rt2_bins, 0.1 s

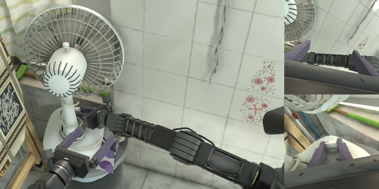R 843 73 473, 88 28 -39, 23 -96 -18, 31. L 486 192 788, 41 -91 -7, -88 -41 25, 110. Camera -283 593 1928, 54 -40 -74, -58 -81 2

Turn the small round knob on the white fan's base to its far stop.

0 128 128 128 128 128 128 149 128 128 128 128 128 128 0
